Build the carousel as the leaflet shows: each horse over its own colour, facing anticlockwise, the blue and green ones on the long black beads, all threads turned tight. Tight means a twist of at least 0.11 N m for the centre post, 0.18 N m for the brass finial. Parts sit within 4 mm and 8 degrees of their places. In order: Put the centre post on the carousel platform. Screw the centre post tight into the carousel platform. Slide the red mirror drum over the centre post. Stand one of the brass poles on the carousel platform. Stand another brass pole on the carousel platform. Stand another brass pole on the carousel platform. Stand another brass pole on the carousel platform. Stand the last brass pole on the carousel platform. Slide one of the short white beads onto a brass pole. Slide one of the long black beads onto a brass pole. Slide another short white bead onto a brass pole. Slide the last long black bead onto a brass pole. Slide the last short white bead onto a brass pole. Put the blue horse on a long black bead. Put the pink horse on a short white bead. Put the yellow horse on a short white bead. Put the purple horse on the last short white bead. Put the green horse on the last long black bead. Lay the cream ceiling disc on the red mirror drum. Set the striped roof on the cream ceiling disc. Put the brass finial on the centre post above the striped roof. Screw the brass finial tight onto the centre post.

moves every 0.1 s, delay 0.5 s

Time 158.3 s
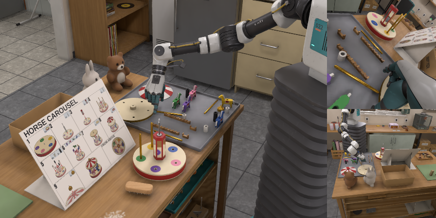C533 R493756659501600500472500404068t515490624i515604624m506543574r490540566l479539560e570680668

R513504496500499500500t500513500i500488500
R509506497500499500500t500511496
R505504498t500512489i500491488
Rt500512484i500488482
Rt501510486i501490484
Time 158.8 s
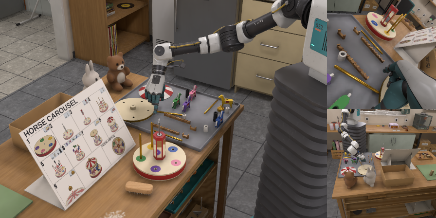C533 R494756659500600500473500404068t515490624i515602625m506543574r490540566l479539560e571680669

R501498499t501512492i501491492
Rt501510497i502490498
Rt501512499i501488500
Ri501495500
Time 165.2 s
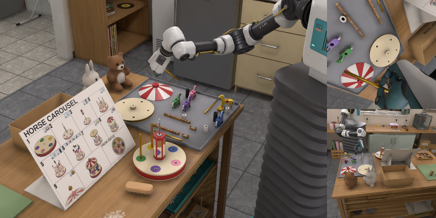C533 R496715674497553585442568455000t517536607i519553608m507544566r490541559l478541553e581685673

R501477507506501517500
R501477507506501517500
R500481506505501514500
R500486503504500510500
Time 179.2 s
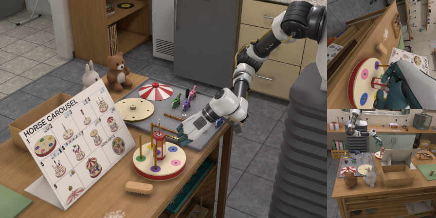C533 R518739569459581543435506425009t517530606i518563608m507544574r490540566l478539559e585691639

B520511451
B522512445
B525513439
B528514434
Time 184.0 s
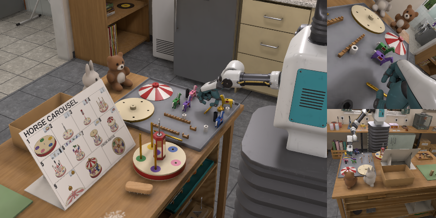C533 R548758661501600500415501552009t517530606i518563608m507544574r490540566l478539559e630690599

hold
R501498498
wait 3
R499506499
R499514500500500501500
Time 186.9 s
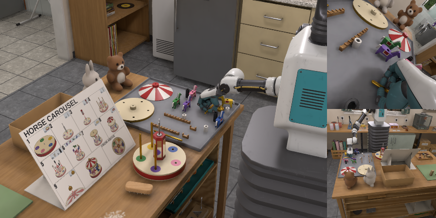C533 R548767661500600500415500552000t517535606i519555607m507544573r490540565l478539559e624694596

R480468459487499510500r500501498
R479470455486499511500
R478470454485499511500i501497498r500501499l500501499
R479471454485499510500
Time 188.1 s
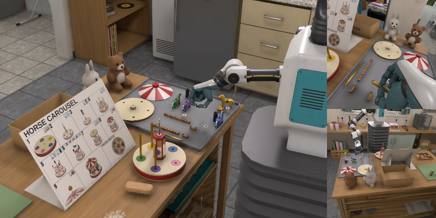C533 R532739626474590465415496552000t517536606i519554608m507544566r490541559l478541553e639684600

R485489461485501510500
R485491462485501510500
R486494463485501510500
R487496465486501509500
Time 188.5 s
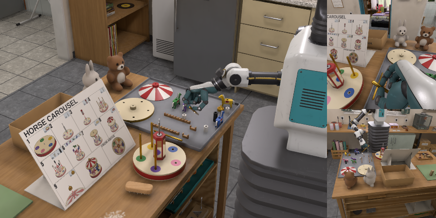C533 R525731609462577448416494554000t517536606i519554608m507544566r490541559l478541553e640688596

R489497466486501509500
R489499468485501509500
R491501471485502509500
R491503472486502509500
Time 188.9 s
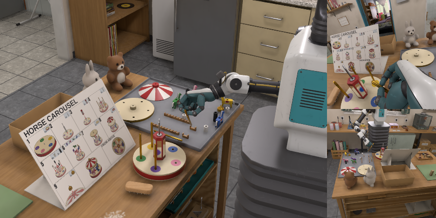C533 R519727593452559435418494556000t517536606i519554608m507544566r490541559l478541553e639696586

R492504473486502509500
R492505473485502508500
R493505474485502508500
R494506479488501507500
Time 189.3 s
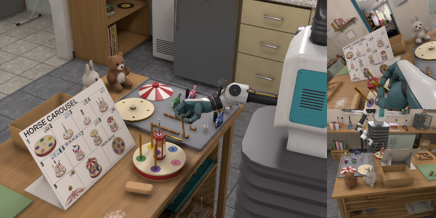C533 R514725579444538426419495559000t517536606i519554608m507544566r490541559l478541553e637703574

R496508486492500505500
R497507493496500503500
R498504497498500501500
R499501499
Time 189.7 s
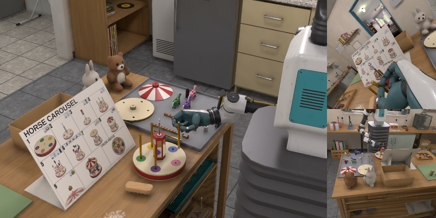C533 R510726567438512422422499562000t517536606i519554608m507544566r490541559l478541553e633708561

Rt501503500i500496498m500501499r500501499
hold
hold
hold
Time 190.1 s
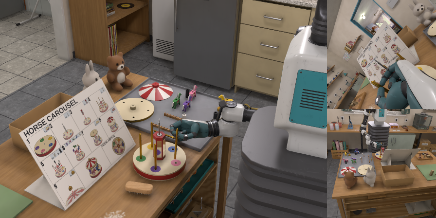C533 R509728562437500422422500563000t517536606i519554608m507544566r490541559l478541553e631709559

hold
hold
hold
R495503499
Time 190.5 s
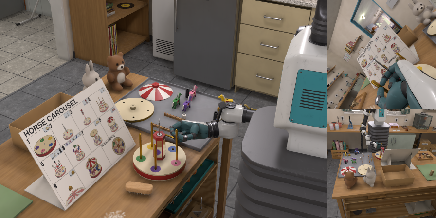C533 R509729562437500422422500563000t518536607i519554608m507545565r490542558l478541553e631709559

R492506498
R492505497501501500500
R496501498
hold
hold
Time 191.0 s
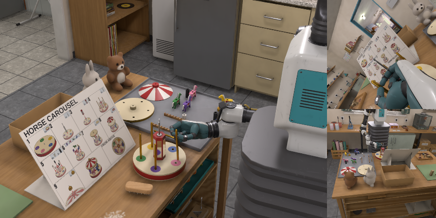C533 R509729562437500422422500563000t518536607i519554608m507545565r490542558l478541553e631709559

hold
R500500499
R500502499499499499500
R500503499
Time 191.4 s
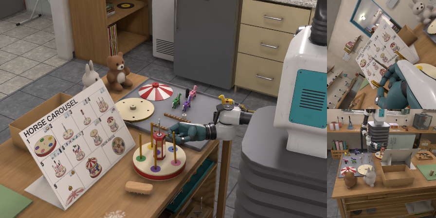C533 R507731562436500423423500564000t518536607i519554608m507545565r490542558l478541553e629710558

R499503500
R499504500
R499504499
hold
hold
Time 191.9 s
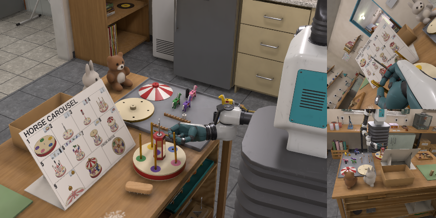C533 R507732561437500422422501563000t518536607i519554608m507545565r490542558l478541553e629710558

hold
R501503500
R502507500
R503509500501500501500
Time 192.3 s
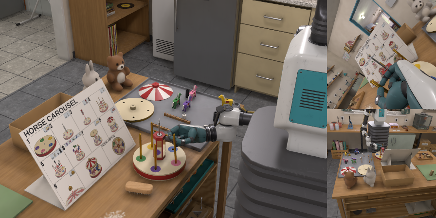C533 R507734562437500422422501563000t518536607i519554608m507545565r490542558l478541553e628710558

R503508500
R502507500
R501505500
R500503499
hold
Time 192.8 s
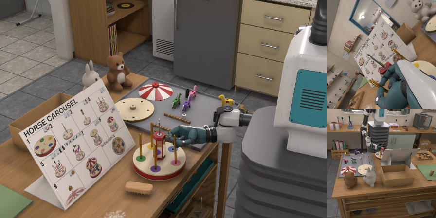C533 R507735562437500422422501563000t518536607i519554608m507545565r490542558l478541553e628710559

hold
hold
Rt499501499i500498498
Rt499500500i500499500
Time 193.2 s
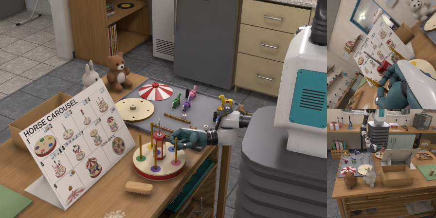C533 R508738562437500422422499563000t518536607i519554608m507545565r490542558l478541553e628710560

Rt500498500i500502500
Rt500495502i499504500
Rt500492500i499510499m500500502r500500502l500500501
Rt500496500
Rm500499507r500497504l501497503
Rt500501499m499499507r500498504l501498503
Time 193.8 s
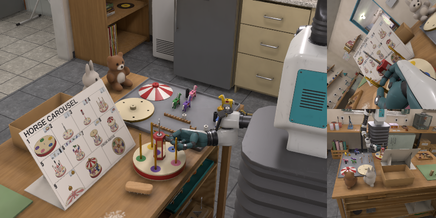C533 R509739562437500422422499563000t518535607i519554608m507545565r490542558l478541553e628710560

R503498505l501499503
R510498515502500499500r500500502l500500502
R511499520506499496500t499500500m500500501r500500502l500500502
R504498519510498493500r500500502l500500502
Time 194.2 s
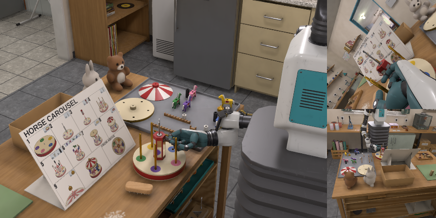C533 R509739562437500422422500563010t518529607i518563607m507545567r490542560l478541554e628710560

R496496514513497492500
R492495513515497491500m500500501r500500501
R492496512516497491500
R492496512516497490500
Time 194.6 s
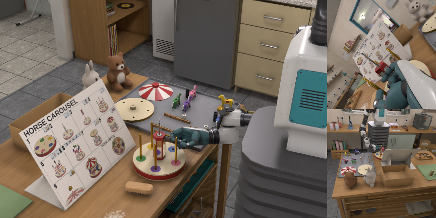C533 R511739566437502422422499563009t518530606i518564607m506544573r490540564l479539558e629709562

R493496512515497490500
R493496512515497491500
R493497512516497491500
R492496512516497491500
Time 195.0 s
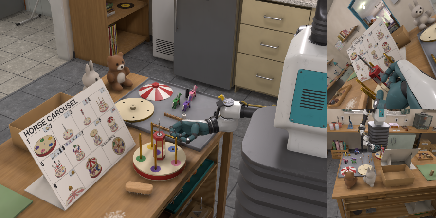C533 R510739572442523422419497559009t517530606i518564607m506543574r490540565l479539559e630708566

R492497512516497490500
R492497511515497490500
R492497511516496490500
R492497511516496491500
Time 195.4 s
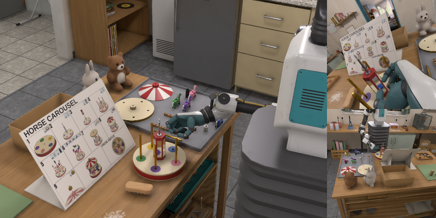C533 R508738577450546427416496555009t517530606i518564607m506543574r490540566l479539559e627708567

R492497511516497491500
R493497511515497490500
R493497511515497490500
R493497510514497491500
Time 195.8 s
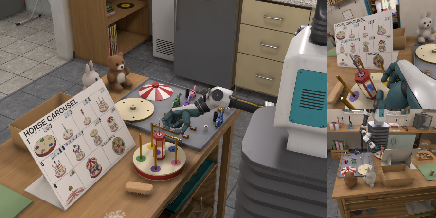C533 R506738583460566437414496550009t517530606i518564607m506543574r490540566l479539559e620710566

R494497508513497493500
R496498505509498495500
R497498503505499497500
R499499501
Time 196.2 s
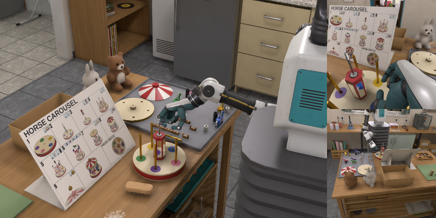C533 R503738589474584453411497545009t517530606i518564607m506543574r490540566l479539559e608711564

R500498499501500499500
R500499498
hold
Ri500500501
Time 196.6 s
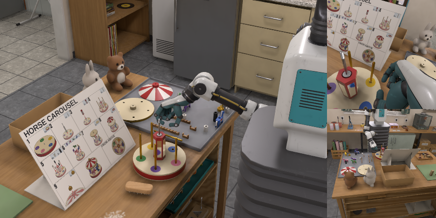C533 R502738592481591463409498542009t517530606i518564607m506543574r490540566l479539559e602711562

Rt501497504i499504506
Rt500486514i497516515
Rt501474518i497531516
Rt501466512i499535508
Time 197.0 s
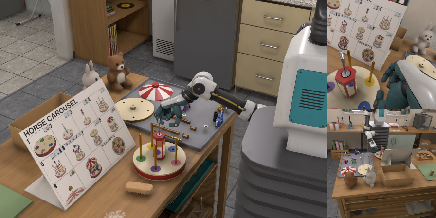C533 R501738592483592464409499542009t517530606i518564607m506543574r490540566l479539559e601711562

Rt498472503
Rt497484498
Rt497493498
hold
hold
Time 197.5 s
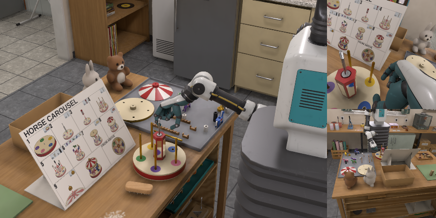C533 R501738592483592464409499542031t518516620i515582623m506543574r490540566l479539559e601711562

hold
hold
hold
R500502504503501499500t500511502i500489502
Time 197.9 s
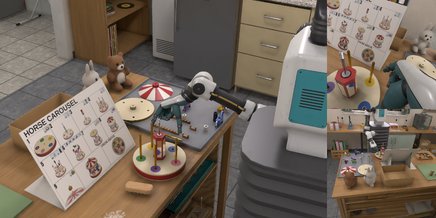C533 R501738592483592464409499542070t516489623i515605624m506543574r490540566l479539559e601711562

R500506510506502497500
R500511516509503495500
R501515520512504493500t500505500i500495500
R501517522514504492500t500504500i500496500
R501517523514504492500t500504500i500496500
R500517523514505492500t500505500i500496500
R501517522513505493500i500496500
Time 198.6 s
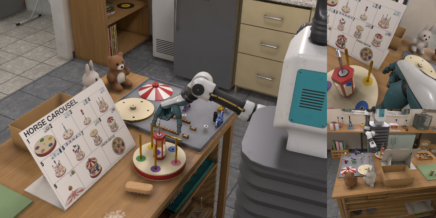C533 R501740594484593468410499543059t515496624i515596625m506543574r490540566l479539559e600711562

R500516516510503495500t500504500i500496500
R500515510507502496500t500504500i500496500
R501509504t500504500i500496500
R501503501t500504500i500496500
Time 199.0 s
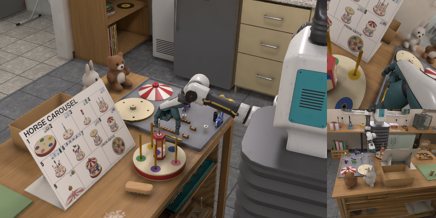C533 R502746604492598485412500547051t515501625i515591626m506543574r490540566l479539559e595711560

Rt500504500i500496500
Rt500504500i500495500
R500498499t500504500i500496500
Rt500503500i500495500
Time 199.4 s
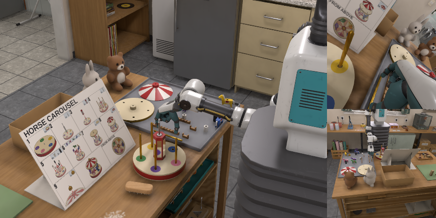C533 R502754611499600498414500552043t515506625i515586626m506543574r490540566l479539559e592710559

Rt500503500i500495500
R500497499t500504500i500495500
Rt500504500i500494500
Rt500504500i499494500
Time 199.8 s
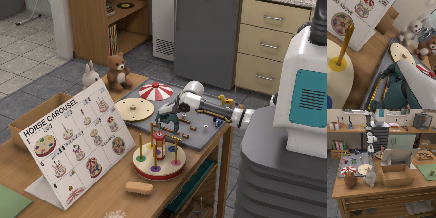C533 R503755612500600500415500552036t515511625i515581626m506543574r490540566l479539559e591710559

Rt500504500i500494500
Rt500504500i500494500
Rt500505500i500494500
Rt500505500i500494500
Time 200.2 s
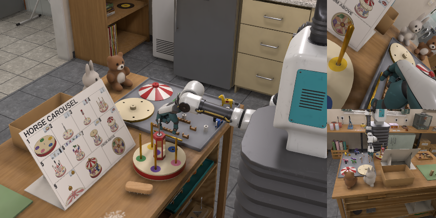C533 R502755612500600500415500552029t515515624i516575626m506543574r490540566l479539559e591710559

Rt500505500i500493500
Rt500505500i501493500
Rt500505500i501494500
Rt499505500
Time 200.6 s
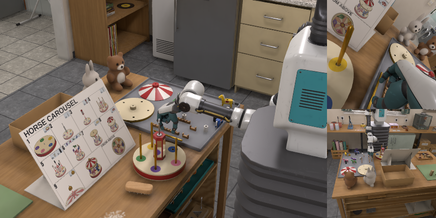C533 R502755612500600500415500552020t515521625i515567626m506543574r490540566l479539559e591710559

Rt500505500
Rt500506500
Rt500506500
R500504499t500502499i500499499
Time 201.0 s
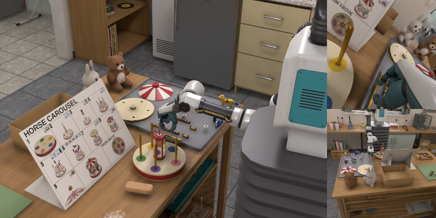C533 R502755612500600500415500552011t515526625i516560626m506543574r490540566l479539559e591710559

R500512500t500502500i499500500
R500514500500501500500t500502500
R500510500i500501500
R501505500
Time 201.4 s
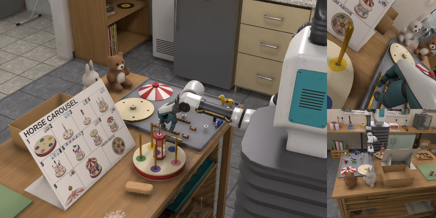C533 R502755612500600500415500552003t515532625i516556626m506543574r490540566l479539559e591710559

R503503502
R504502505
R506502507
R506502508
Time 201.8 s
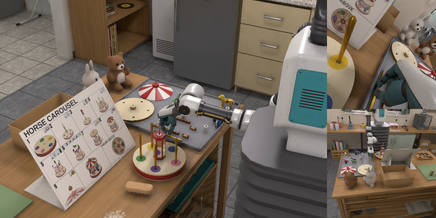C533 R503759612500600500415500552000t515535624i516556626m506543574r490540566l479539559e591710559

R506502507
R505497505t499501500
R503489502
R500482499
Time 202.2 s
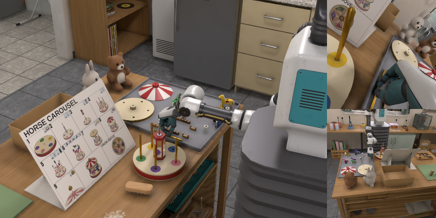C533 R503760613500600500415500553000t515537624i516556625m506543574r490540566l479539559e592710559

R500479498
R500484498t500499500
hold
hold
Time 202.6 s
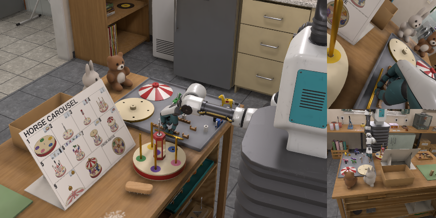C533 R505760616500600500415500553000t515537624i516556625m506543574r490540566l479539559e594710562

hold
hold
R505498501500495500500
R511497503500491500500
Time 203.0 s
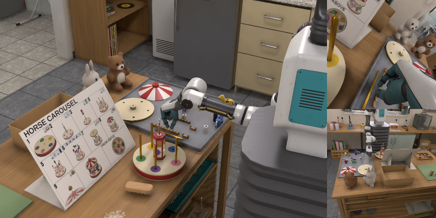C533 R505753616500600500415500553000t515538624i516556625m506543574r490540566l479539559e594710563

R518497506500486500500
R521497507500483500500
R524496508500481500500
R524496507500481500500
R524496507500481500500
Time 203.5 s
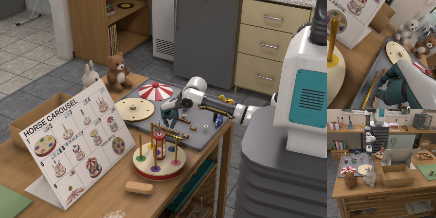C533 R506753617500600500413500549000t515537624i516556625m506543574r490540566l479539559e596710565

R523496507500481500500
R523496508500481500500
R524496508500480500500
R523496508500480500500
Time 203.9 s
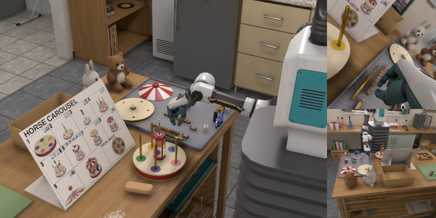C533 R513752620500600500405500531000t515537624i516556625m506543574r490540566l479539559e605708572

R523496507499481500500
R523497507499481500500
R524497507499481500500
R523496508500481500500
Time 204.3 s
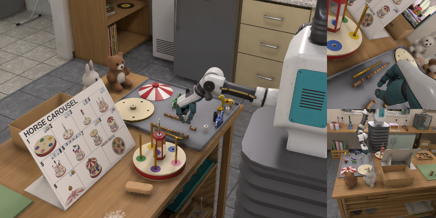C533 R523751623500600500400500505000t515537624i516556625m506543574r490540566l479539559e616703584

R521496507500483500500
R516497505500487500500
R510497503500491500500
R505498500500495500500
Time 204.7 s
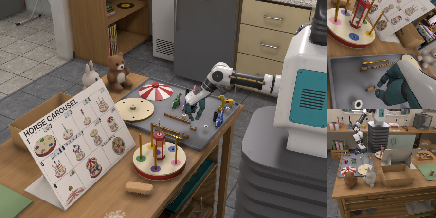C533 R532751626500600500402500479000t515537624i516556625m506543574r490540566l479539559e624695595

hold
R500499499
hold
hold
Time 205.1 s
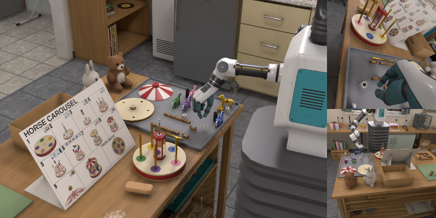C533 R541750630500600500410500457000t515537624i516556625m506543574r490540566l479539559e629687602

hold
hold
R500499499
hold
hold
